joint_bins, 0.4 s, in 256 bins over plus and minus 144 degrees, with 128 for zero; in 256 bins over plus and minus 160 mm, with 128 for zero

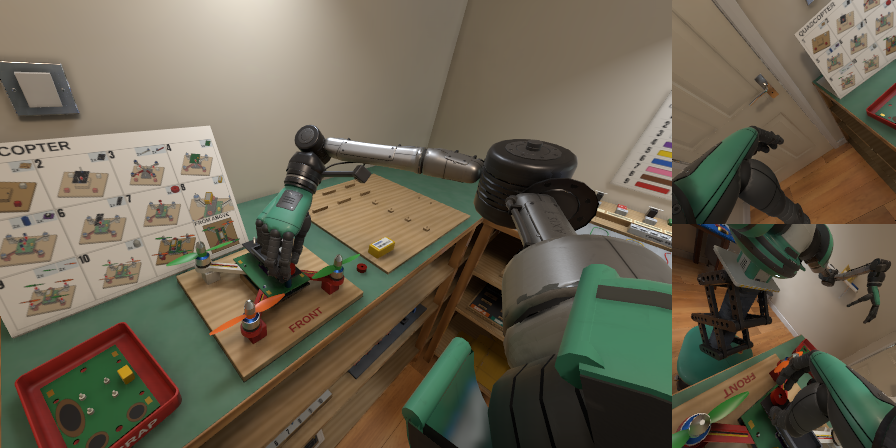R joints 119 68 -116 88 140 -90 -99, 438 -306 968, -4 8 -100, -41 91 9, 30, tips 15 24 124, 24 69 125, 7 69 125, -10 41 66, -21 39 60. L joints 53 76 -15 130 74 -94 42, 432 286 1086, 1 0 -100, -100 1 -1, 96, tips 15 12 123, 21 -106 124, 4 -106 125, -13 -107 122, -28 -104 102. Torso joints 229. Base. Head -46 26. Camera 128 -66 1302, 56 -64 -52, -71 -70 10

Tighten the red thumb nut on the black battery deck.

128 128 128 128 128 128 128 50 128 132 128 128 124 128 128 124 128 128 128 128 128 128 128 128 128 128 128 128 128 128 255 128 128 128 128 128 128 128 128 128 128 128 128 128 128 128 128 128 128 128 128 128
